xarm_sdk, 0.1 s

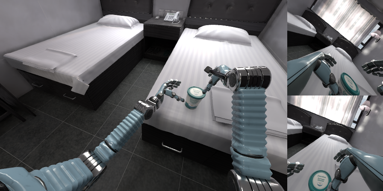R 787 -92 197, 13 31 -94, 98 -20 7, 108, tips 16 23 126, 25 155 127, 7 155 127, -11 156 122, -28 156 103. L 765 27 120, 31 -93 -21, -95 -32 0, 108, tips 16 -23 126, 25 -155 127, 7 -155 127, -11 -156 122, -28 -156 103. Camera 265 31 543, 65 27 -71, 38 -92 0
right.set_servo_cartesian([787.3, -92.4, 197.2, 175.9, -18.9, 79.8])
right.set_gripper_position(850)
right.move_thumb(16.1, 22.8, 126.3)
right.move_index(24.9, 155.2, 127.3)
right.move_middle(6.5, 155.1, 127.3)
right.move_ring(-11.4, 155.9, 122.4)
right.move_little(-28.0, 155.9, 103.0)
left.set_servo_cartesian([764.8, 26.6, 119.7, -179.2, -78.0, -72.4])
left.set_gripper_position(850)
left.move_thumb(16.1, -23.0, 126.4)
left.move_index(24.9, -155.1, 127.3)
left.move_middle(6.5, -155.0, 127.3)
left.move_ring(-11.4, -155.7, 122.5)
left.move_little(-27.9, -155.6, 103.2)

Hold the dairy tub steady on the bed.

right.set_servo_cartesian([788.9, -87.5, 189.6, 175.9, -18.9, 79.8])
right.move_middle(6.6, 155.1, 127.3)
right.move_ring(-11.4, 155.8, 122.5)
left.set_servo_cartesian([769.7, 15.6, 102.1, -179.4, -78.0, -72.2])
left.move_thumb(16.1, -28.0, 127.4)
left.move_index(24.9, -151.1, 128.3)
left.move_middle(6.5, -153.0, 127.3)
left.move_ring(-11.4, -152.8, 122.5)
left.move_little(-28.0, -154.7, 104.1)
